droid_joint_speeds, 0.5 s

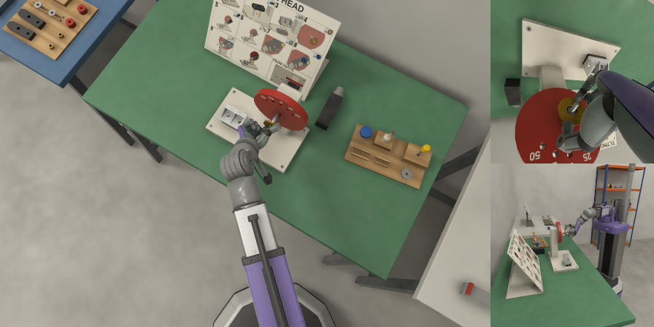R joints -22 95 87 -32 -56 -93, 742 139 217, 77 -61 -18, 19 50 -84, 18, tips 17 21 106, 17 75 105, 7 33 71, -8 29 64, -17 31 57. Torso joints 669. Base. Camera 345 159 1201, 27 4 -96, 11 -99 -1

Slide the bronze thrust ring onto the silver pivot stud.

[0.03, 0.00, 0.017, 0.02, 0.01, -0.03, 0.97, 0.000, 0.000, 0.000, 0.000, 0.000, 0.000, 0.000, 0.000, 0.000, 0.000, 0.000, 0.000, 0.000, 0.000, 0.000, 0.000, 0.000, 0.000, 0.000]
